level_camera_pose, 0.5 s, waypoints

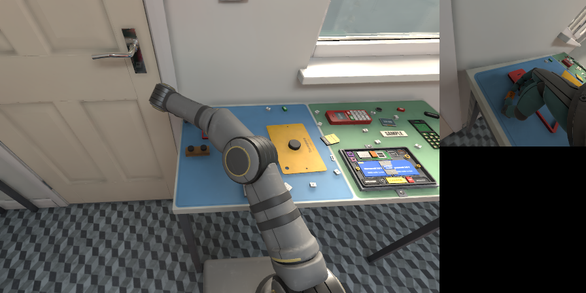R -94 524 604, -14 96 26, 87 0 49, 9, tips 14 23 91, 15 53 92, 5 37 59. Base. Head -3 48. Camera 1326, 0 74 67, 100 0 0
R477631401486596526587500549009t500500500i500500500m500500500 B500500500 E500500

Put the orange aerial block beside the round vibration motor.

R477626401486596526587500549007t500501499i501497499m500500498 E499500
